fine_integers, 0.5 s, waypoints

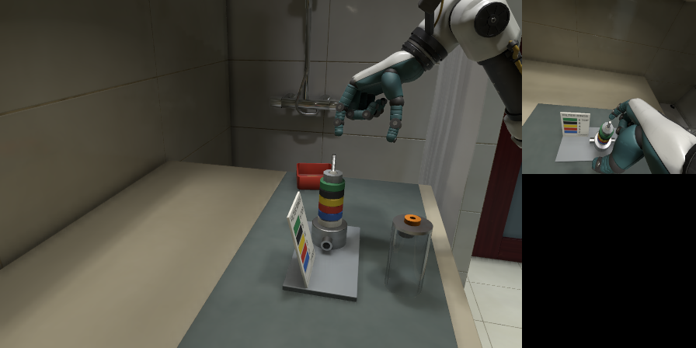R 536 -264 245, 21 35 -91, 80 -60 -5, 50, tips 15 2 125, 15 91 125, 6 44 74, -10 41 65, -21 39 59. Base. Camera 718 346 410, -2 -93 -37, -100 2 -1
53597,-26353,24455,-25695,-12748,-5097,5029,1458,199,12454,1535,9099,12549,621,4357,7410,-1014,4092,6471,-2104,3851,5864,0,0,0

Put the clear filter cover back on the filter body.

47658,-21774,19891,-21937,-13818,-8106,5021,1463,208,12456,1529,9105,12549,623,4340,7453,-1014,3992,6571,-2129,3945,5991,-1,1,-1
